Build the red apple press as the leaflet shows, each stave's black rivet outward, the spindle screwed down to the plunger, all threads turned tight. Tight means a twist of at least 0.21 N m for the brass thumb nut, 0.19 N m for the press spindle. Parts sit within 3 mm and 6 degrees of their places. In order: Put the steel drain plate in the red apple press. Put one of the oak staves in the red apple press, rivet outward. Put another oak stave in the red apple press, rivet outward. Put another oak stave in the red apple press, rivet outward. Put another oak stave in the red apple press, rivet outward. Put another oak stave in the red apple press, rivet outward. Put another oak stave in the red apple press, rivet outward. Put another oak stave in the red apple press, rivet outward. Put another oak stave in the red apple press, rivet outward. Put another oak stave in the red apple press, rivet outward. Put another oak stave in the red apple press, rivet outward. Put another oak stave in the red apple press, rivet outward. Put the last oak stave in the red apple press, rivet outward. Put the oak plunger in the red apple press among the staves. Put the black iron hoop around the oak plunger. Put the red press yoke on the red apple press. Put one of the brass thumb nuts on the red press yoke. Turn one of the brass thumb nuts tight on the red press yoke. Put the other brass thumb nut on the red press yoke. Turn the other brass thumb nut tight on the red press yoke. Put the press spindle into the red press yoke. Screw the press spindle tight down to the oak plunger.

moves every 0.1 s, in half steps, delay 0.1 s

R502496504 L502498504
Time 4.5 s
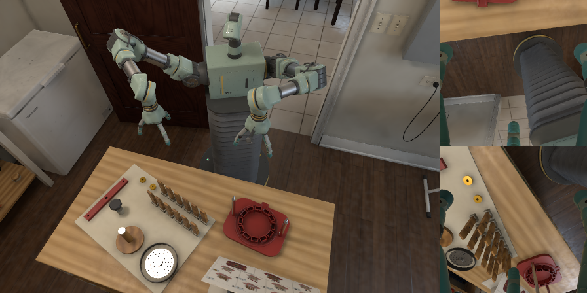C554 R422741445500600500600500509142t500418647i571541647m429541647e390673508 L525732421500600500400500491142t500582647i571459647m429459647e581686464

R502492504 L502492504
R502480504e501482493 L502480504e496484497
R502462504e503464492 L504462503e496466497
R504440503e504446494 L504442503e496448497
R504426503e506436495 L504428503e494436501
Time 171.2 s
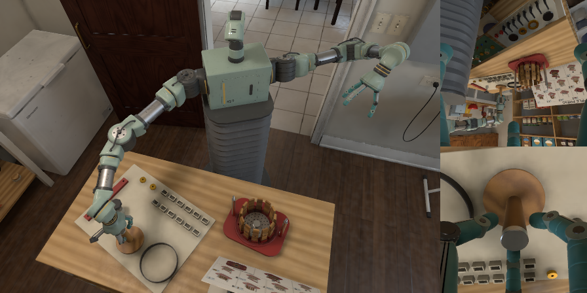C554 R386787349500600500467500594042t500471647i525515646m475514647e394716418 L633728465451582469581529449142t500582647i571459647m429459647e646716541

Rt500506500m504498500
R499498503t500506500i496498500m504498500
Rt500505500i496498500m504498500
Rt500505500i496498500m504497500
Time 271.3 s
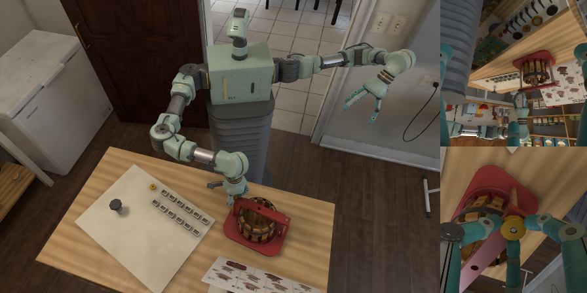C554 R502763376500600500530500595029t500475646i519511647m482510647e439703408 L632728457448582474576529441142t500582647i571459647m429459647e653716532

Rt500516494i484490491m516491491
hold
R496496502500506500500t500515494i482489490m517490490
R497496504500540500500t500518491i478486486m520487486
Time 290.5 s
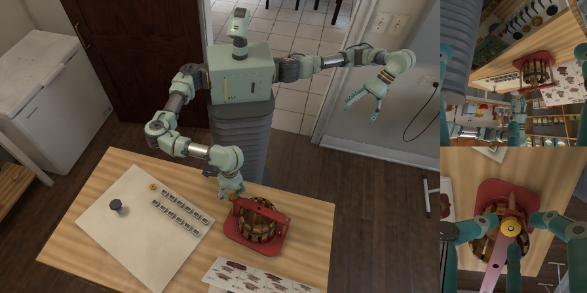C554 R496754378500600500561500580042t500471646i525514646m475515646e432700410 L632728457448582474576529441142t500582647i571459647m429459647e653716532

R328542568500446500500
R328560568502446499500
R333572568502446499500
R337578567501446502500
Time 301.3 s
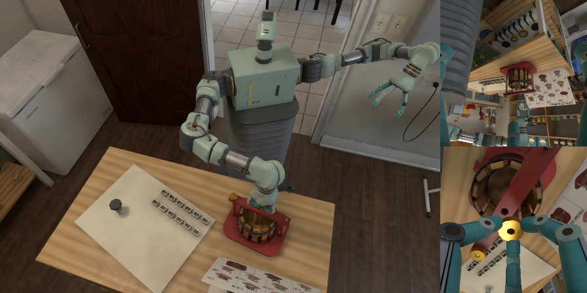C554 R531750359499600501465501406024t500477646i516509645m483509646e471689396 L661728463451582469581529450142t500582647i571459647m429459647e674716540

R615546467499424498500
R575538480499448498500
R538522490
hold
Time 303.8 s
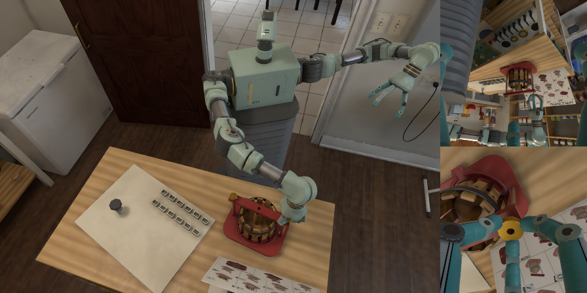C554 R553759350500600501512501401024t500477646i516508645m483508646e498696395 L661728463451582469581529450142t500582647i571459647m429459647e674716539

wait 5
R495496503
hold
hold
Rt500521490i491487494
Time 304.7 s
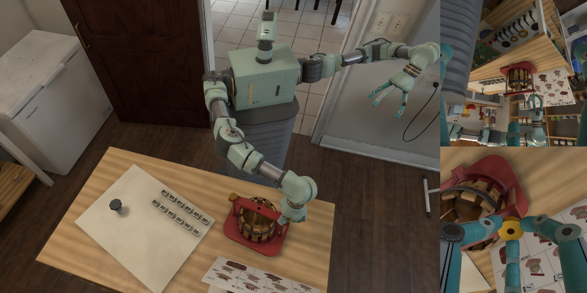C554 R552759350500600501512501401024t500477646i516508645m483508646e498696395 L661728463451582469581529450142t500582647i571459647m429459647e674716540

hold
hold
hold
hold
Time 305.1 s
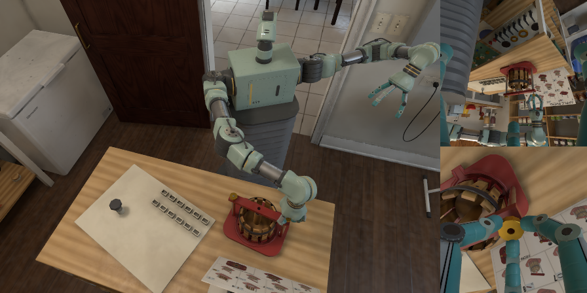C554 R552759351500600501512501401024t500477646i516508646m483508646e497695395 L661728463451582469581529450142t500582647i571459647m429459647e674716540

R496500502
R497504504
R497508504
R497508504
hold
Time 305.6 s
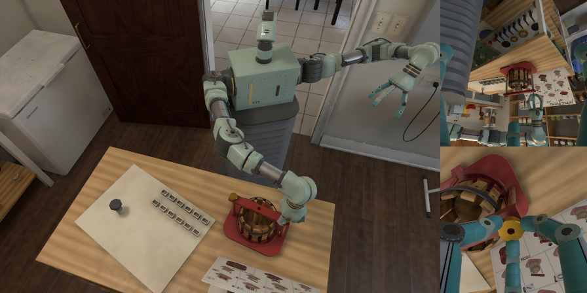C554 R552759350500600501512501401024t500477646i516508646m483508646e497696395 L661728463451582469581529450142t500582647i571459647m429459647e674716540

hold
Rt500521489i491486492m511486492
R497498504
hold
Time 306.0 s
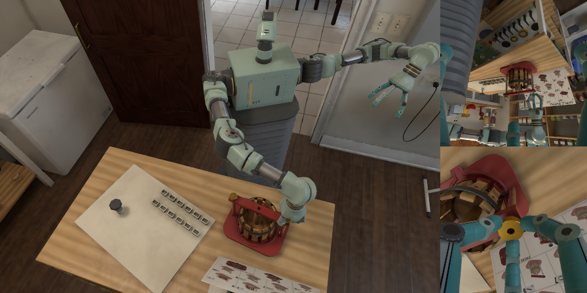C554 R552760350500600501512501401024t500477646i516508646m483508646e497697395 L661728463451582469581529450142t500582647i571459647m429459647e674716540

hold
R497502504m512485492
R497506504499508498500t500522489i490486492m513485491
R495506503500550500500
R495504503498598501500
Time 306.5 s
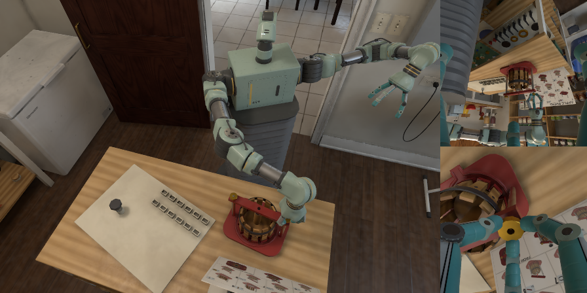C554 R552761351500600501511501401024t500477646i516508646m483508646e497697395 L661728463451582469581529450142t500582647i571459647m429459647e674716540

R495500503498638501500
R493500504498658501500e498518496
R493500504498666501500
R494500505501668502500
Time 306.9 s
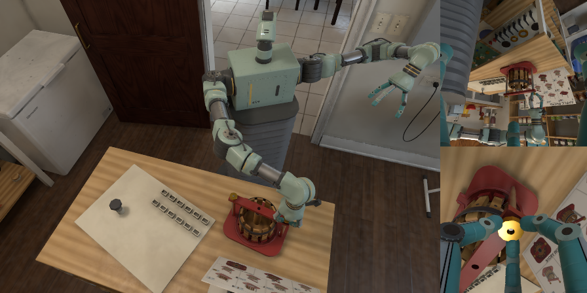C554 R552762351500600500454500411024t500477646i516508646m483509646e496698395 L661728463451582469581529450142t500582647i571459647m429459647e674716540

R494500505501668502500
R495500507499668503500
R496500506499668503500
R496500506499668503500
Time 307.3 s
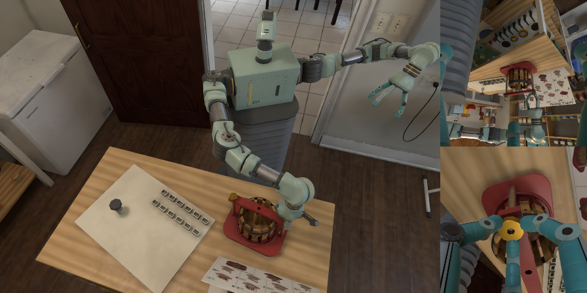C554 R551762351499600501402500480024t500477646i517508646m483509646e495700394 L661728463451582469581529450142t500582647i571459647m429459647e674716540

R496500506498668501500e501520497
R499500507498670501500
R499500507499670503500
R500500504499670503500
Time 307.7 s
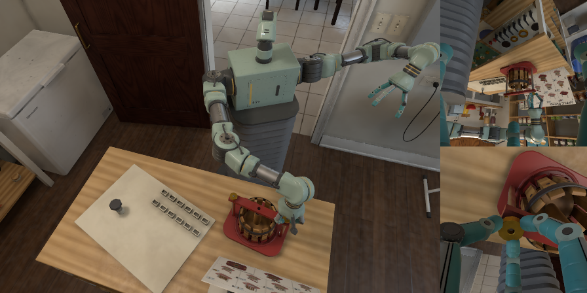C554 R551762352499600501423499564024t500477646i517508646m484509646e494702394 L661728463451582469581529450142t500582647i571459647m429459647e674716540

R500500504501668502500
R500500504501668502500e513526498
R502500504501668502500
R501500502499668503500
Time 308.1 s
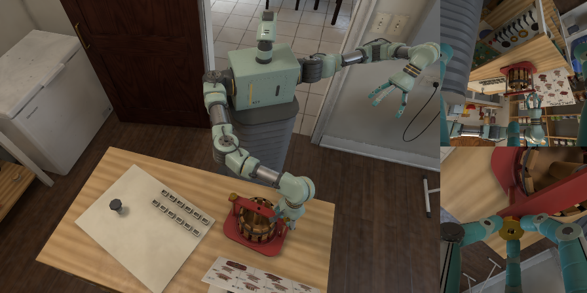C554 R552762352500600502502498600024t500477646i517507646m484509646e495705394 L661728463451582469581529450142t500582647i571459647m429459647e674717539

R501500502499670503500
R501500502499670503500
R500500500501670502500
R500500500500668500500e516530501 Le501498497
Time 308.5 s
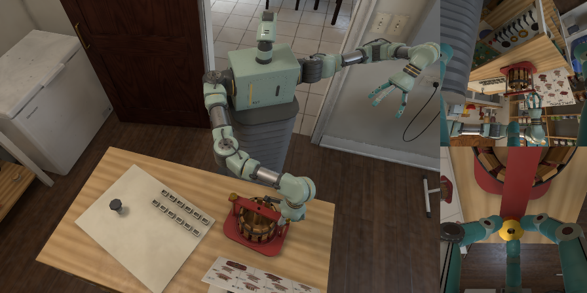C554 R552762352500600501579499561024t500477646i517507646m484509646e495708393 L661728463451582469581529450142t500582647i571459647m429459647e674717539

R500498500500668500500i489487493m511483491
R497500499499668503500t500517492i491491495m509487494
R497500499499668503500t500506498i497497499m503496499
R497500499501660502500t500499500i501500500m499500500
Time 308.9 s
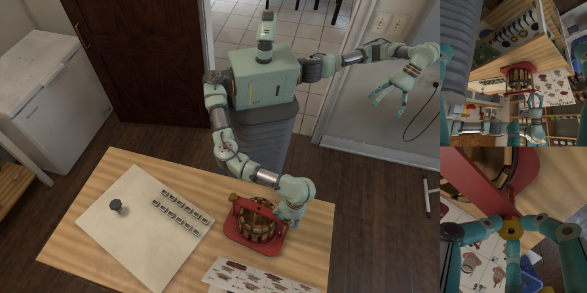C554 R553762351501600501597500476024t500477646i517507646m484509646e496712394 L661728463451582469581529450142t500582647i571459647m429459647e674716539

R498500501500620500500t500498500i502501500m498501500
R496500502t500497500i503501500m497501500
Ri503502500m497501500
R496498502500510500500
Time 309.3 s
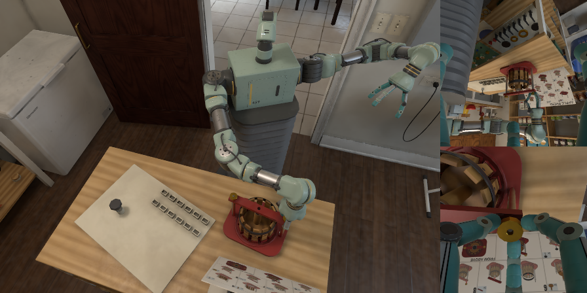C554 R553762351500600501558500419030t500473646i519508646m482511646e497715394 L661728463451582469581529450142t500582647i571459647m429459647e674717539

Rt500499499
hold
hold
R496496504500450500500t500501500i503502500m497502500
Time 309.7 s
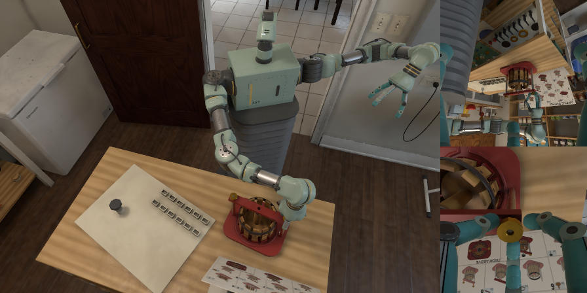C554 R553762351500600501554501416034t500472646i521510646m480511646e498715394 L661728463451582469581529450142t500582647i571459647m429459647e674717540

R496498504499400498500t500501501i503503500
R494498505499358498500
R495498503499342498500
R495496503499336498500i500502500
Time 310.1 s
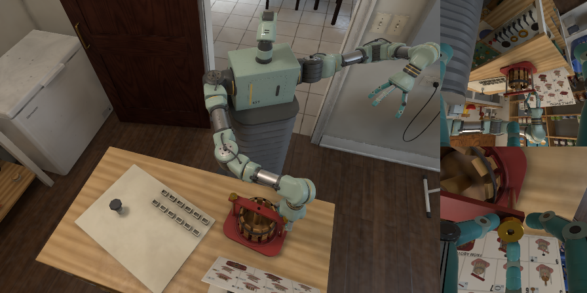C554 R552762351500600501582500443037t500473646i523512646m477513646e497714394 L661728463451582469581529450142t500582647i571459647m429459647e674716540

R497498504499334498500
R496498504501334497500
R497498504499334498500
R496498504500334500500
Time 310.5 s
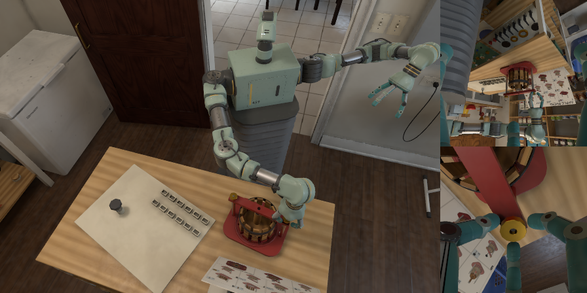C554 R552762351500600501596500527038t500473646i523514646m477513646e496710393 L661728463451582469581529450142t500582647i571459647m429459647e674716539

R495498503500334500500
R496498504500332500500
R497496504501332497500
R497496504501332497500
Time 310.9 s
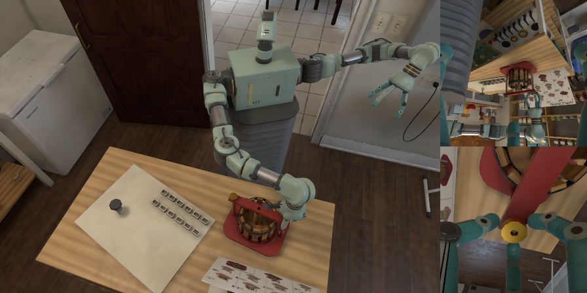C554 R552763351500600501540499591038t500473646i523514646m477513646e496706394 L661728463451582469581529450142t500582647i571459647m429459647e674716539

R497498504499334498500
R495498503499334498500
R496498504500334500500
R495498503500332500500
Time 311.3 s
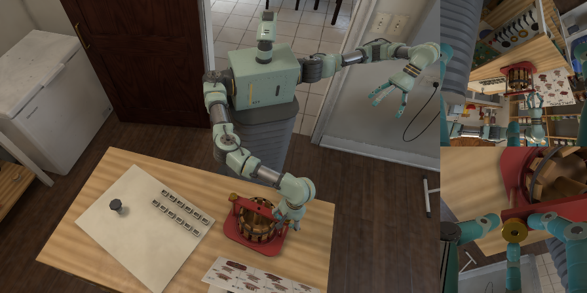C554 R552762351500600501454499589038t500473646i523514646m477513646e495703394 L661728463451582469581529450142t500582647i571459647m429459647e674716539

R497496504500332500500e508494503
R497498504499332498500
R497498504500334500500
R495498503500334500500
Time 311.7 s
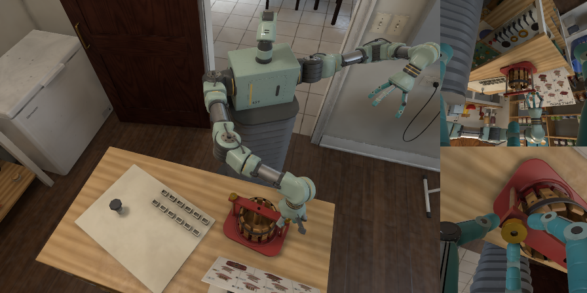C554 R552762351499600500402499520038t500473646i523514646m477513646e495701394 L661728463451582469581529450142t500582647i571459647m429459647e674716539

R496496502500334500500
R496496502502332499500
R497498504502332499500t500504500i498498500m503498500
R497498504500332500500t500505500i492495500m504498500
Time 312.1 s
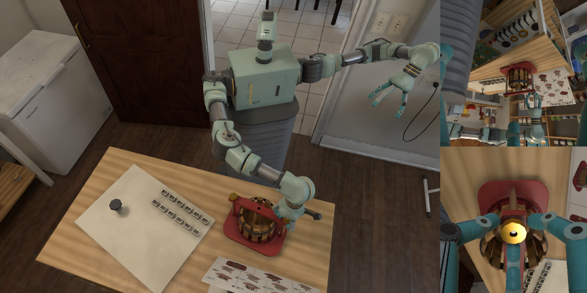C554 R552762351499600499422499437038t500473646i523514646m477513646e495699394 L661728463451582469581529450142t500582647i571459647m429459647e674716539

R497498504499342498500
R496498502499382498500t500505500i496498500m504498500
Rt500505500i501500500m501500500
R497498504500470500500t500503499i496496498m505498498
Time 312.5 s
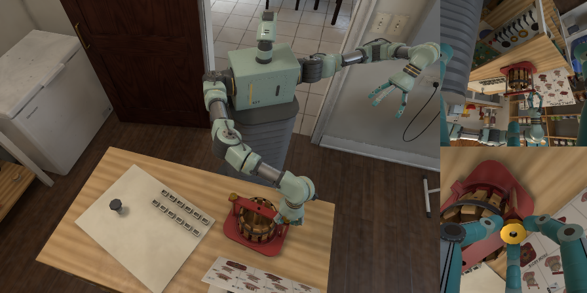C554 R552763351500600499495499400029t500478647i518511647m480512647e495697395 L661728463451582469581529450142t500582647i571459647m429459647e674716539

Rt500509496i487491493m512493494
Rt500512494i482489490m517491491
Ri483489491m516491492
R495496503500508500500
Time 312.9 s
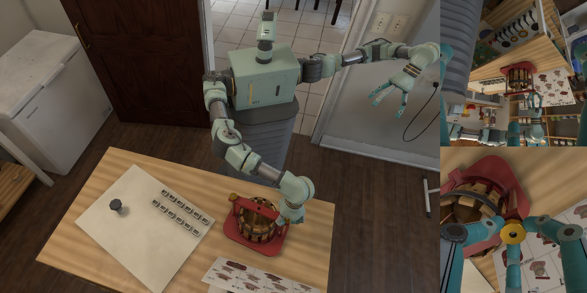C554 R552763351500600499508499400025t500479646i517511646m481511646e495697395 L661728463451582469581529450142t500582647i571459647m429459647e674716540

R495496503500548500500i485490492m515492493
R495496503500596500500
R497496504500636500500m514491493
R497496504500654500500e508520498
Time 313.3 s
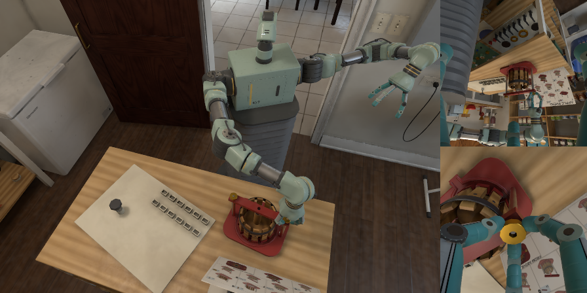C554 R552763351500600499489499401025t500479646i517510646m483511646e495697395 L661728463451582469581529450142t500582647i571459647m429459647e674716540

R497496504500662500500t500512494i482491491m514490492
R497496504500664500500t500514493i480489489m516489491
R497496504500666500500t500516492i478488487m518487489
R497496504498666501500t500517492i477487487m520487488
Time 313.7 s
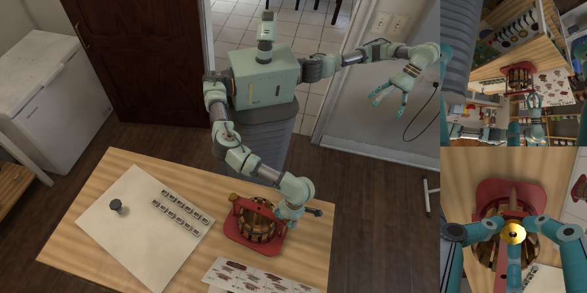C554 R552763351500600500419500441025t500480646i517510646m482511646e495699394 L661728463451582469581529450142t500582647i571459647m429459647e674716540

R497496504498666501500i478487487
R497496504498666501500
R497496504500664500500
R497496504500664500500
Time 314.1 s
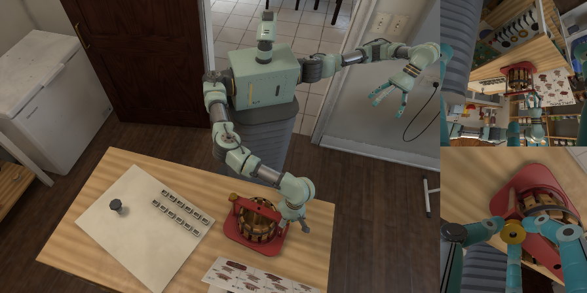C554 R552763351499600500403499525024t500480646i516510646m482511646e495701394 L661728463451582469581529450142t500582647i571459647m429459647e674716540

R499496503500666500500
R499496503500666500500
R499496503498666501500
R499496503498666501500e504526500
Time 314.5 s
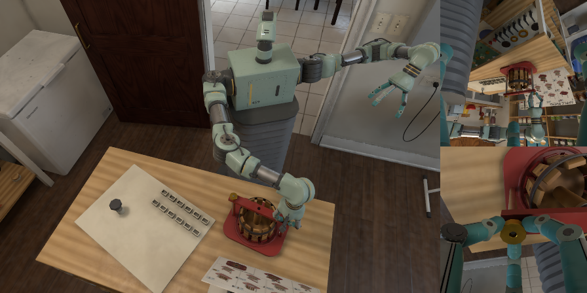C554 R552763351499600501458499591024t500480646i517510646m483511646e495703394 L661728463451582469581529450142t500582647i571459647m429459647e674716540

R499496503498664501500
R498496501500666500500m518486488
R498496501499666498500
R496496502500666500500
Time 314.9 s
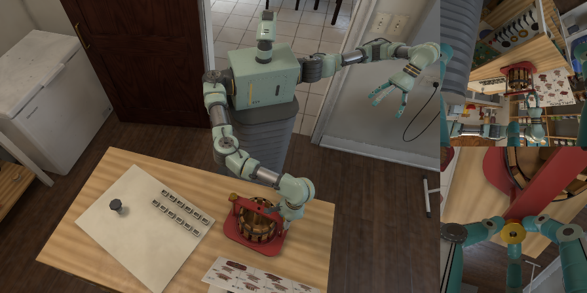C554 R552763352500600501543499591024t500480646i517510646m483511646e495707393 L661728463451582469581529450142t500582647i571459647m429459647e674716540

R496496502498664501500
R496496502500664500500
R496496502498666501500
R496496502500666500500t500513494i482491490m514490492
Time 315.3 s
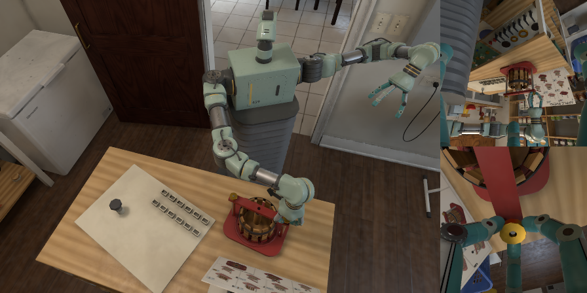C554 R552763352500600501597500525024t500479646i517510646m483511646e495710393 L661728463451582469581529450142t500582647i571459647m429459647e674716540

R496496502500666500500t500504498i494497497m505496498
R496496502500658500500t500499500i501500500m499500500
R496496502498616501500t500498500i502501500m498501500
R497496504498568501500t500497500i502502500m497501500
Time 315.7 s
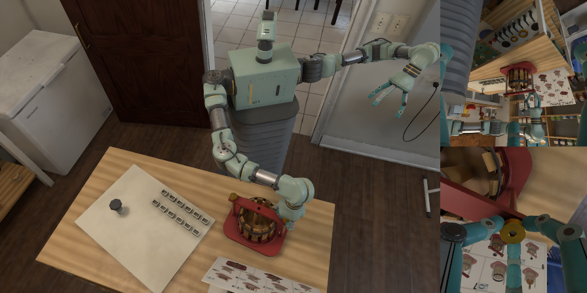C554 R552763351501600500581500442026t500478646i518510646m482511646e495713393 L661728463451582469581529450142t500582647i571459647m429459647e674716540

Rt500496500i503502500m497501500
R497498504500510500500m497501500
Ri503502500
Rt500499500i503502500
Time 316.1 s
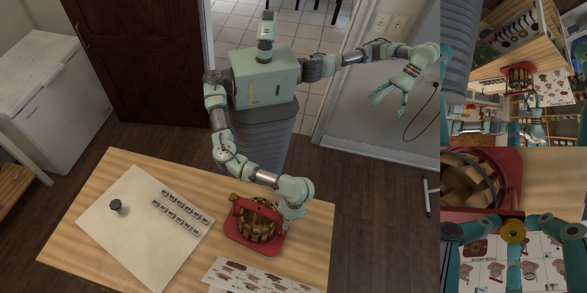C554 R552763351500600500561500420034t500474646i521512647m479513646e495714393 L661728463451582469581529450142t500582647i571459647m429459647e674716540

R497498504500492500500m499501500
R497498504500450500500t500499500m499501500
R497496504499402498500e506494499
R496496502499362498500
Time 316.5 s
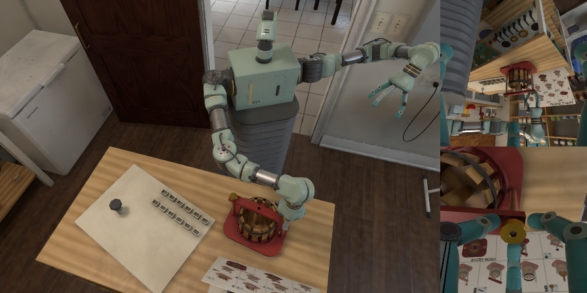C554 R552763351500600500565500424038t500473646i524514647m477514646e495714393 L661728463451582469581529450142t500582647i571459647m429459647e674716540

R496496502499344498500
R496498502500336500500
R496498502500334500500
R496498502500334500500
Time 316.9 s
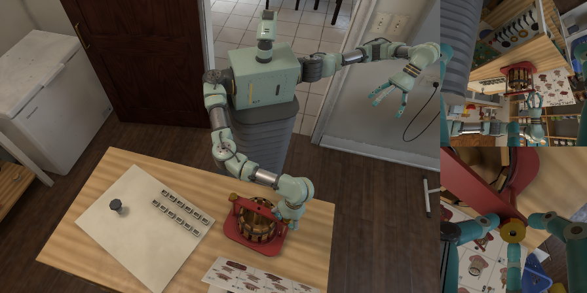C554 R552763351501600500599499489039t500473646i524514647m477514646e494711393 L661728463451582469581529450142t500582647i571459647m429459647e674716540

R497496504500334500500
R497498504500334500500
R497496504500334500500
R496498502500332500500
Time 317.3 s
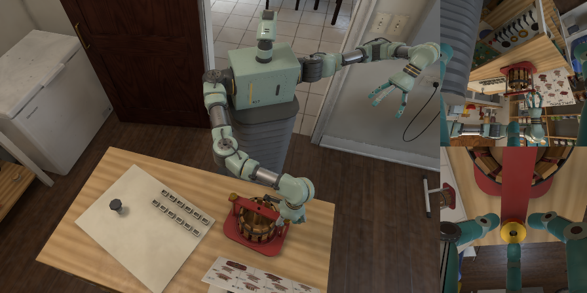C554 R552763351500600500571500570039t500473646i524514647m477514646e495707393 L661728463451582469581529450142t500582647i571459647m429459647e674716540

R496496502500332500500
R496496502500332500500e513486503
R496498502500334500500
R497498504500334500500
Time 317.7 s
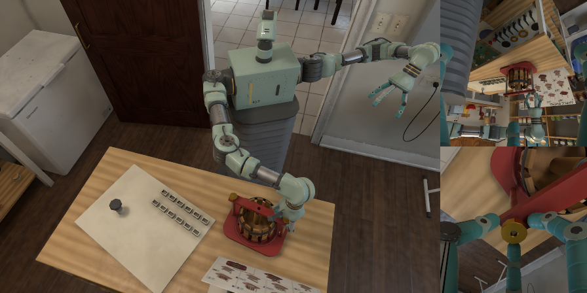C554 R552763351500600500490500599039t500473646i524514647m477514646e495704394 L661728463451582469581529450142t500582647i571459647m429459647e674716540

R497496504502334499500
R497496504502332499500
R496496502500332500500
R497498504500332500500
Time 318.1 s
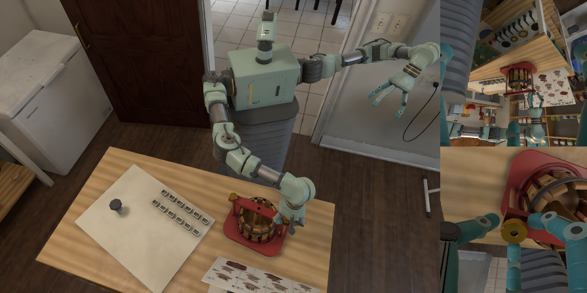C554 R552763351499600500417499555039t500473646i524514647m477514646e496701394 L661728463451582469581529450142t500582647i571459647m429459647e674717539

R497498504499332498500
R497496504500332500500
R496496502502334499500
R495498503500334500500
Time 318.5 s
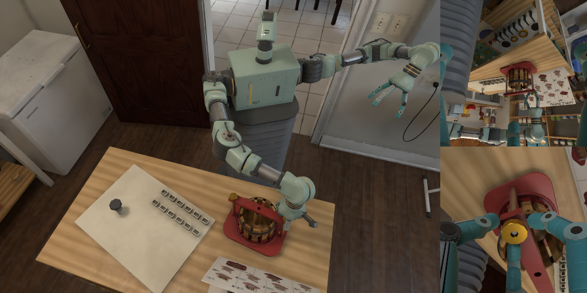C554 R552763351499600499405499469039t500473646i524514647m477514646e495699394 L661728463451582469581529450142t500582647i571459647m429459647e674717539

R496498502502334499500t500504500i496498500m503498500e505502502
R497498504500332500500t500505500i496497500m508495500
R497496504500340500500i496497500m503498500
R497498504500382500500t500505500i496497500m504498500
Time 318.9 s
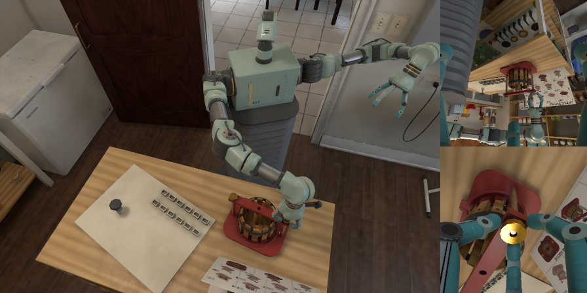C554 R552763351500600499464499407033t500475646i522513647m479513646e495698394 L661728463451582469581529450142t500582647i571459647m429459647e674716539

R496498502500430500500t500505500i496498500m500501500
Rt500501500i499499500m502499500
Rt500506497i491494495m510494495
Rt500513493i483489490m519489490
